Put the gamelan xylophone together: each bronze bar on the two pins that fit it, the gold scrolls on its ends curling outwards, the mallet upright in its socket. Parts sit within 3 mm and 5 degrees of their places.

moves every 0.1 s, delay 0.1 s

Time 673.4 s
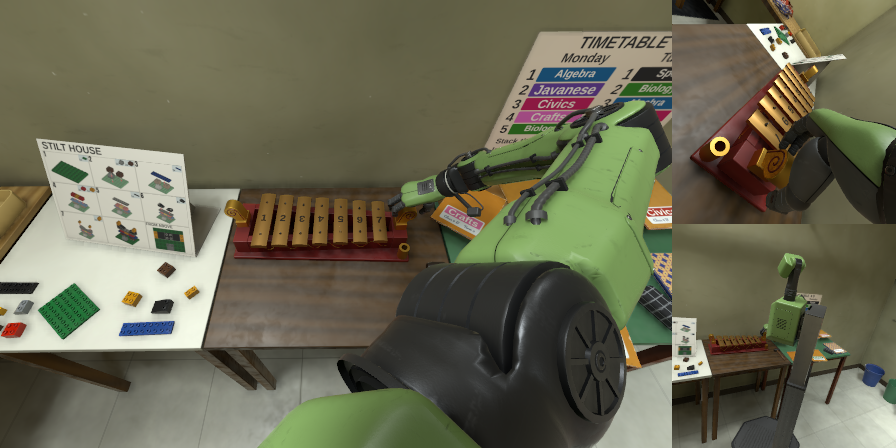C552 R547655384499596529400498502061t514509624i524585625m506584625r490541560e582555326 E454553

hold
Rr500500502
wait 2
R500499500
R500494500e500494500
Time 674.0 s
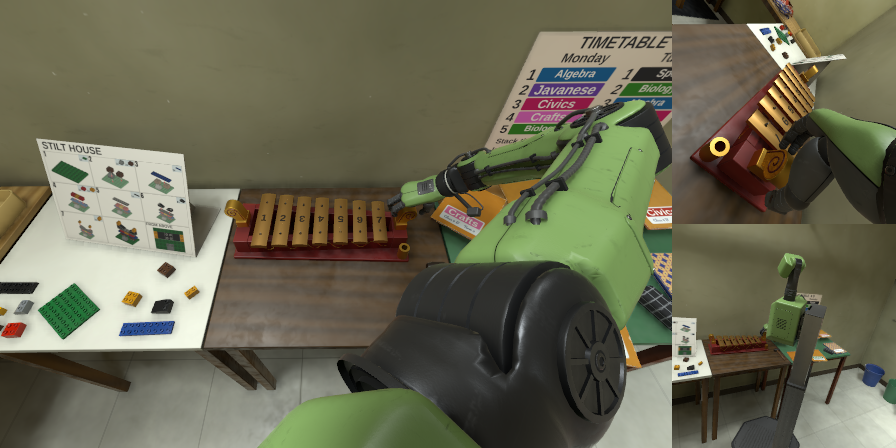C552 R547655384499596529400498502059t515510624i524584625m506584625r490540566e582555326 E454553

R500485500e500485500
R499477499e500479500
R499475498e500477500
R500477498e500478500
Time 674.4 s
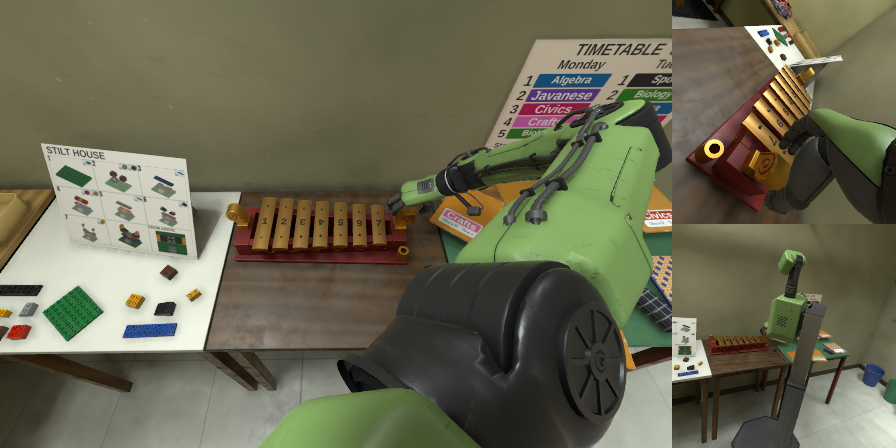C552 R547655384499596529400498502059t515510624i524584625m506584625r490540566e581555326 E454553

R500484499e501483499
R500493499e500492500
hold
hold
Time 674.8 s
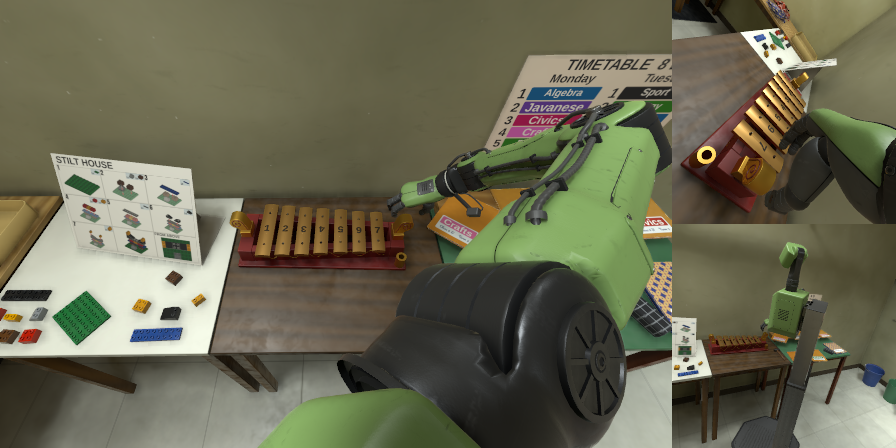C552 R546656384499596529400498502059t515510624i524584625m506584625r490540566e582555326 E454553

Rm500500501
Rt500498501i499503501m500495499
Rt500491501i497510501m499479490
Rt500484500i494517500m499466472
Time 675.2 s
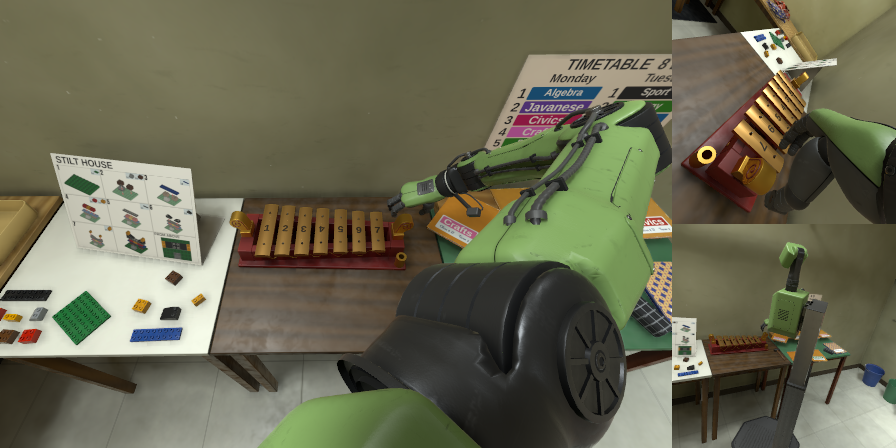C552 R546656384499596529400498502060t515508624i523586626m506581624r490540566e582555326 E454553

Rt501482499i494517498m500467458
Rt500487498i494511497m501483464
Rm501494478
hold
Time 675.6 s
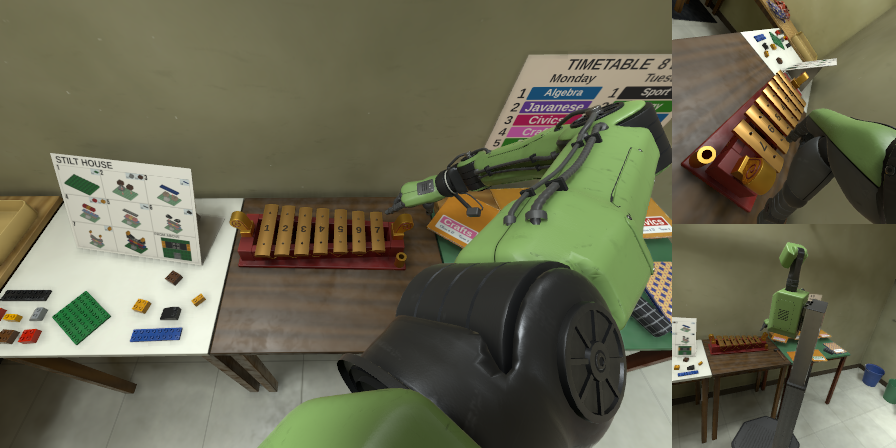C552 R546656384499596529400498502070t515489623i516603625m506545580r490540566e582555326 E454553

Rt500499500i500503499m500499496
hold
hold
hold
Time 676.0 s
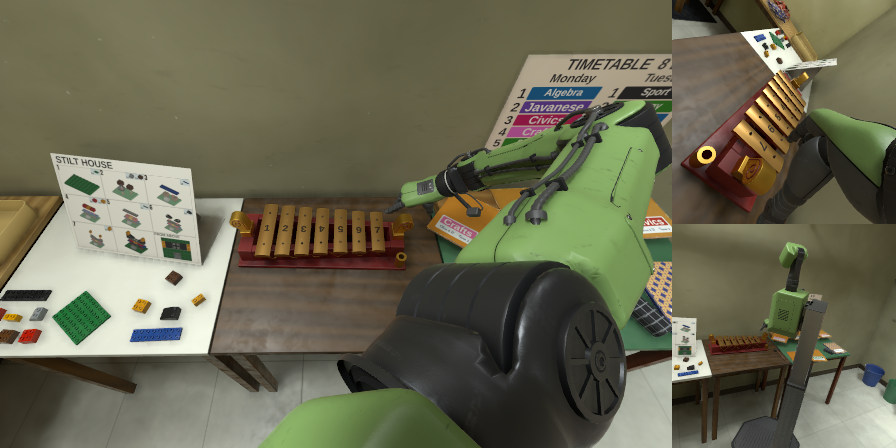C552 R546656384499596529400498502072t515488623i515604624m506544575r490540566e582555326 E454553

B492500502
B477500505
B461500506
B451500506
